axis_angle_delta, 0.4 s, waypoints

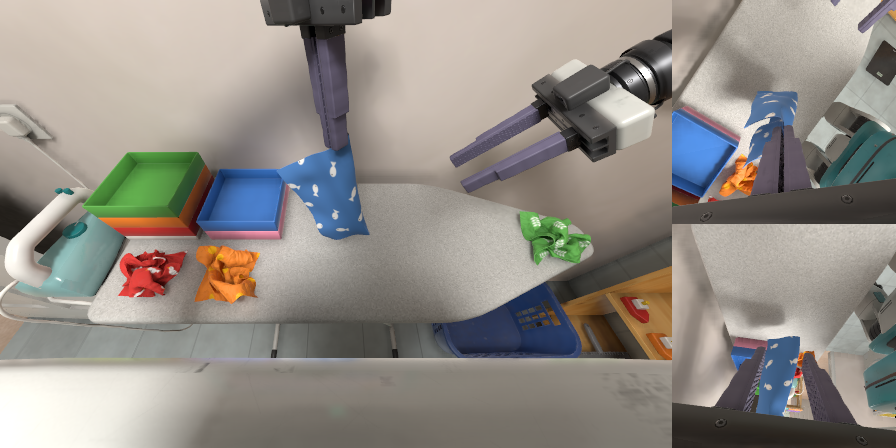R 420 -208 1099, 0 70 -71, -100 0 0, 48. L 412 1 1164, -12 -12 -99, -70 -70 17, 2. Base. Head 0 55. Camera 142 0 1344, 57 0 -82, 0 -100 0

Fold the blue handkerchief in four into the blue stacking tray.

right position: 0.0 0.0 0.0; rotation: -0.19 -0.74 0.65 0.1
left gripper: 0.0
base: 0.0 0.0 0.0
head: -0.1 -0.1
